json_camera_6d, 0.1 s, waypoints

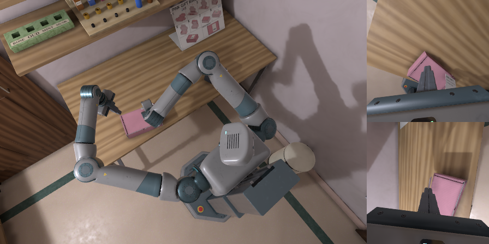R -207 -86 1144, -29 -26 92, 34 87 36, 0. L -373 -56 1148, 18 29 94, 27 -93 24, 0. Base. Camera 1205, 1 -38 -92
{"right": {"position": [-0.207, -0.086, 1.144], "rotation": [0.894, -0.418, 0.162, 0.342, 0.870, 0.356], "gripper": 0.000}, "left": {"position": [-0.373, -0.056, 1.148], "rotation": [-0.947, -0.207, 0.245, 0.266, -0.934, 0.240], "gripper": 0.000}, "base": [0.000, 0.000, 0.000]}

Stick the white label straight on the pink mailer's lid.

{"right": {"position": [-0.245, -0.065, 1.136], "rotation": [0.912, -0.377, 0.161, 0.284, 0.864, 0.415], "gripper": 0.000}, "left": {"position": [-0.372, -0.057, 1.147], "rotation": [-0.950, -0.196, 0.244, 0.256, -0.935, 0.245], "gripper": 0.000}, "base": [0.000, 0.000, -0.001]}
